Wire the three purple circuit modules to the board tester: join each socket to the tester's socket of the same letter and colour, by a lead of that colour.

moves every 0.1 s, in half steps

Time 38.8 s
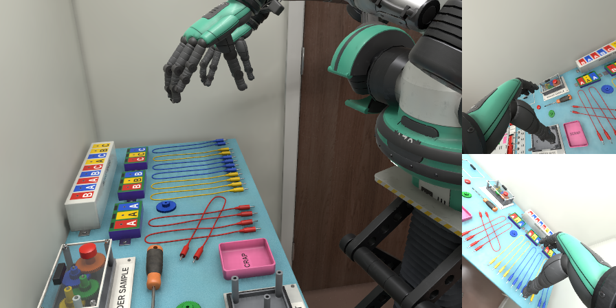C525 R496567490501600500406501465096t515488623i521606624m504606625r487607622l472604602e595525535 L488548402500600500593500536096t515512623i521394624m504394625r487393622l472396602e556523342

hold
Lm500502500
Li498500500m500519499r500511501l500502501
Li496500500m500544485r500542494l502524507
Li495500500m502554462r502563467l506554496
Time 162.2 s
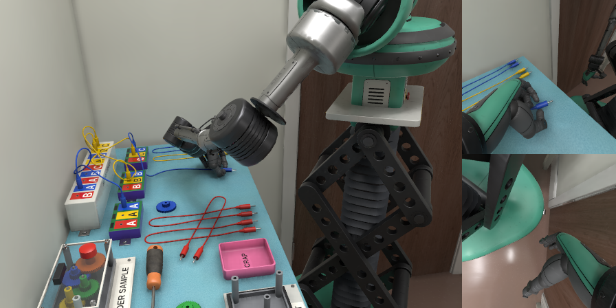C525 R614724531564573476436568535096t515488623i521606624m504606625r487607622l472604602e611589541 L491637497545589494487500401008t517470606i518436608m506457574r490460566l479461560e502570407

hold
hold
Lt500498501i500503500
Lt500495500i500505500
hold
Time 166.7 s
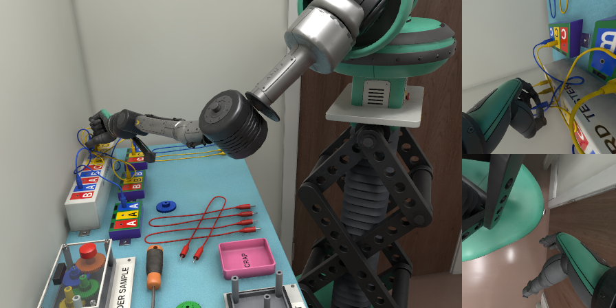C525 R614724531564573476436568535096t515488623i521606624m504606625r487607622l472604602e611589542 L398606490409542505497504400001t518465606i519443608m507455564r490457557l478459552e498566406

hold
hold
L500500504
L500500506
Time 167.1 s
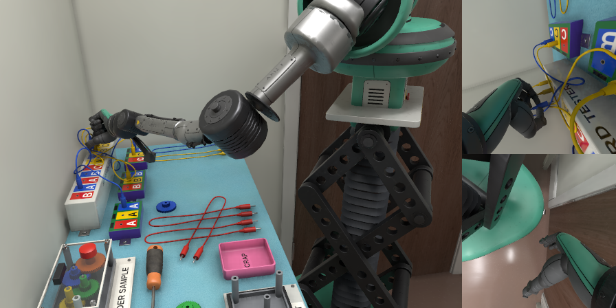C525 R614724531564573476436568535096t515488623i521606624m504606625r487607622l472604602e611589542 L398607491410542505497504400001t518465606i519443608m507456565r490457558l479459553e498566407

L500504504
L500510502
L500510500
L500506498
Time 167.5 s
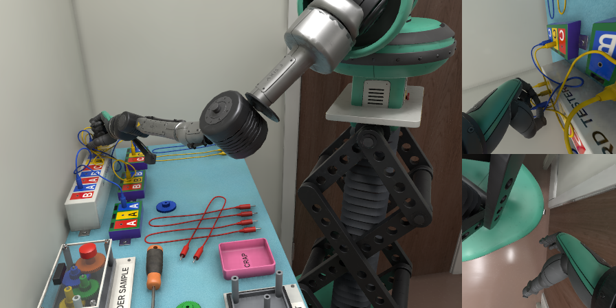C525 R614724531564573476436568535096t515488623i521606624m504606625r487607622l472604602e611589542 L398608491410542505497504400001t518465606i519443608m507456565r490457558l479459553e498567408

L501504486
L502502472
L502498464
L502498464
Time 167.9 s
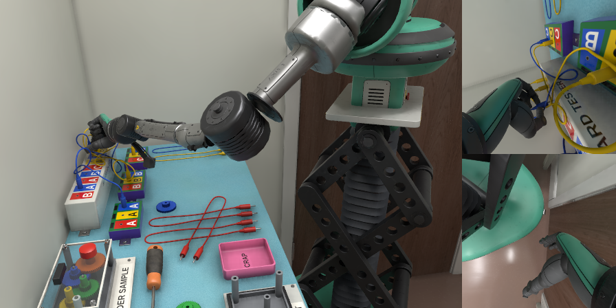C525 R614724531564573476436568535096t515488623i521606624m504606625r487607622l472604602e611589542 L398608485409542505497504400001t518465606i518443608m507456565r490457558l479459553e499566404

L502500476
L500500494
L499500518
L498498534
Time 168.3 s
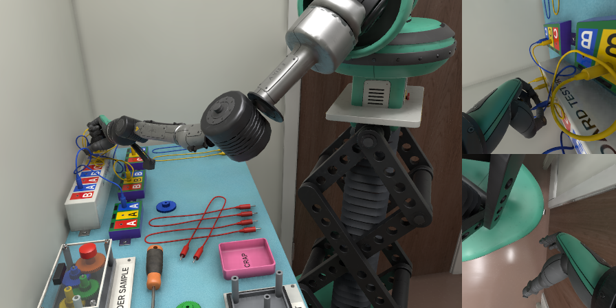C525 R614724530564573476436568535096t515488623i521606624m504606625r487607622l472604602e611589542 L398609486410542505497504400001t518465606i518443608m507456565r490457558l479459553e499565403

L498496536
L498496526
L499496512
hold
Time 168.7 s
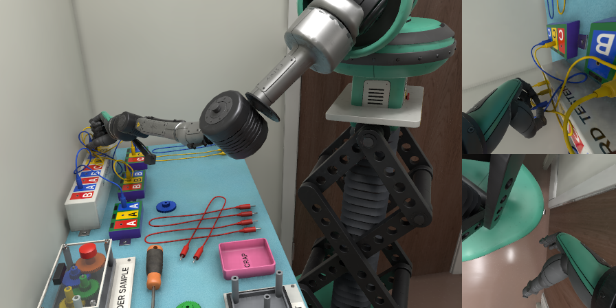C525 R614724531564573476436568535096t515488623i521606624m504606625r487607622l472604602e611589542 L398608490410542504497504400001t518465606i518443608m507456565r490457558l479459553e498566407

hold
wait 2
L500500498
L500502496
L500506498
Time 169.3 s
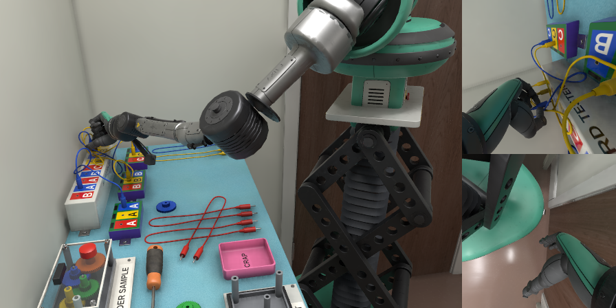C525 R614724531564573476436568535096t515488623i521606624m504606625r487607622l472604602e611589542 L398608490410542505497504400001t518465606i518443608m507456565r490457558l479459553e498566407

L500510498
L500508500
L500504500
hold
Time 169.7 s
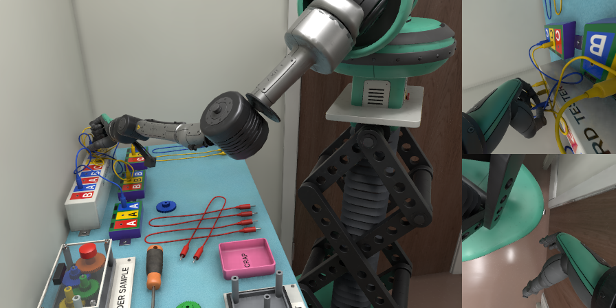C525 R614724531564573476436568535096t515488623i521606624m504606625r487607622l472604602e611589542 L398610490410542505497504400001t518465606i518443608m507456565r490457558l479459553e498567407

hold
hold
L500506500t500494497i501506497m500500501r500501501
L500514502t500490495i502510495r500501500
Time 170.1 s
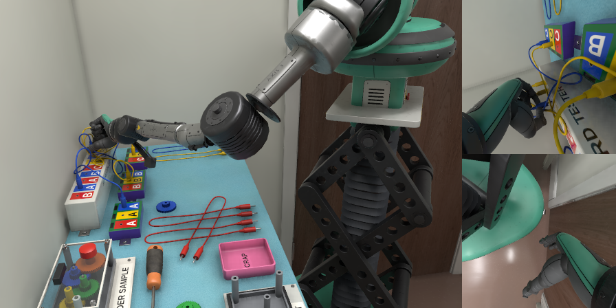C525 R614724531564573476436568535096t515488623i521606624m504606625r487607622l472604602e611589542 L398610490409542505497504400000t518465606i519443608m507456565r490458558l479459553e499567408

L500520502t501489495i502511494m500500499r500500499l500499499
L500522500t502487493i503513492m500499498r499499498
L500522500t502484492i503515491l500499498
L500526498t503482490i504517489m500499499r500499498
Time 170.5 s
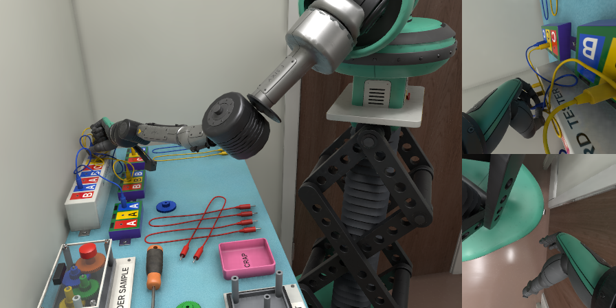C525 R614724530564573476436568535096t515488623i521606624m504606625r487607622l472604602e611589542 L398612490409542505497505400000t515464605i519444608m507455564r490457557l478458552e499568409

L500532496t504480488i504519487m500500499
L500534496t505478486i505521484
L500528498t506477485i505522483
hold
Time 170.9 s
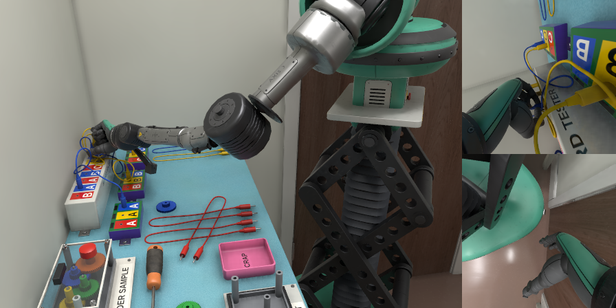C525 R614724530564573476436568536096t515488623i521606624m504606625r487607622l472604602e611589542 L398614490409541505497505400000t514464605i518443608m507455563r490457556l478458551e499568410

L500526498t506478486
hold
L500524498
L500518500
L500510500
L500502502
